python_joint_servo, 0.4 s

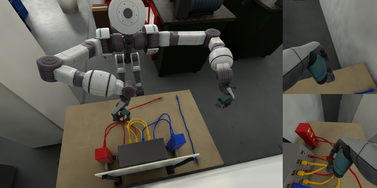R joints 143 37 -111 118 -100 93 11, 706 -124 193, 50 24 -83, -15 -92 -36, 1, tips 23 41 133, 27 70 135, 9 55 79. L joints 147 80 -112 103 -108 78 -51, 735 573 220, 48 -37 -80, 0 -91 42, 16, tips 24 -33 133, 25 -84 135, 9 -54 93. Torso joints 391. Base. Camera 1073 -98 1069, -54 13 -83, 19 98 3
right.servo_j([2.491, 0.649, -1.935, 2.062, -1.754, 1.623, 0.194])
right.gripper.move(0.001)
right.move_thumb(0.023, 0.041, 0.133)
right.move_index(0.027, 0.070, 0.135)
right.move_middle(0.009, 0.055, 0.079)
left.servo_j([2.571, 1.403, -1.960, 1.802, -1.881, 1.355, -0.890])
left.gripper.move(0.016)
left.move_thumb(0.024, -0.033, 0.133)
left.move_index(0.025, -0.084, 0.135)
left.move_middle(0.009, -0.054, 0.093)
torso.move(0.391)
base.move(0.000, 0.000, 0.000)

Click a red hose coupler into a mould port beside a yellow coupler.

right.servo_j([2.392, 0.646, -1.945, 1.894, -1.872, 1.531, 0.032])
right.gripper.move(0.000)
right.move_thumb(0.027, 0.060, 0.123)
right.move_index(0.031, 0.052, 0.125)
right.move_middle(0.009, 0.056, 0.079)
left.servo_j([2.569, 1.403, -1.961, 1.801, -1.880, 1.353, -0.891])
left.move_thumb(0.024, -0.032, 0.133)
left.move_index(0.026, -0.084, 0.135)
left.move_middle(0.009, -0.054, 0.092)
torso.move(0.392)
